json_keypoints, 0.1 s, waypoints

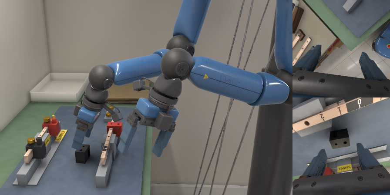R 554 -50 91, 31 -14 -94, 39 92 0, 74. L 416 217 189, 37 0 -93, -88 -30 -36, 94. Base. Camera 562 908 597, -21 -91 -36, -98 22 0
{"right": {"points": [516.2, -33.8, 203.9, 535.3, -93.2, 91.2, 571.7, -6.9, 90.9]}, "left": {"points": [371.4, 216.9, 299.9, 366.0, 199.6, 168.3, 466.8, 234.0, 209.0]}, "base": [0.0, 0.0, 0.000]}

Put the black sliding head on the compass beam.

{"right": {"points": [515.9, -34.5, 178.6, 534.9, -93.8, 65.8, 571.5, -7.6, 65.5]}, "left": {"points": [371.5, 217.0, 299.9, 366.1, 199.6, 168.3, 466.9, 234.0, 209.1]}, "base": [-0.1, 0.0, 0.000]}
